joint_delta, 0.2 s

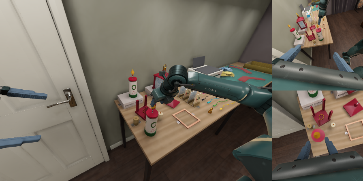R joints 76 68 -69 124 -109 84 50, 456 -274 279, 42 2 -91, 7 -100 1, 48. L joints 41 52 -9 127 -76 81 -44, 384 150 413, 24 -81 -54, -91 1 -42, 110. Torso joints 467. Base. Camera 113 -31 615, 79 -29 -54, -35 -94 0

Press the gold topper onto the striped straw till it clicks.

R521539528560545533518500 B500500500
